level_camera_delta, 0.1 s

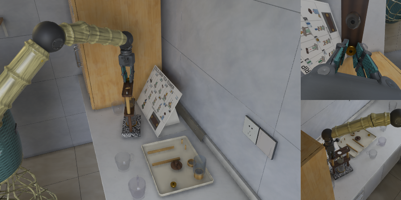R -155 686 1335, -1 100 -1, -98 0 21, 24. Camera 1775, -2 53 85, 100 4 0

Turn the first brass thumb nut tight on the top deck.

R499500502500500500511
